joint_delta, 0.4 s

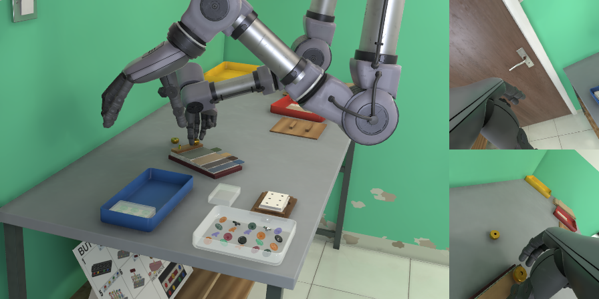R joints 1 0 71 -35 -85 115, 351 -376 52, 0 0 -100, -30 -95 0, 39, tips 15 20 124, 23 74 126, 5 74 126, -11 41 65, -27 38 59. L joints -4 7 133 5 -91 5, 415 289 318, 0 0 -100, -100 0 0, 96, tips 15 12 123, 26 -105 124, 5 -106 125, -16 -106 122, -40 -102 103. Torso joints 742. Base. Camera 308 1234 626, -3 -94 -35, -100 0 6

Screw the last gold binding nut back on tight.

R458516583492556355499t500499500i500499500m500501500r500500500l500500500 B500500500
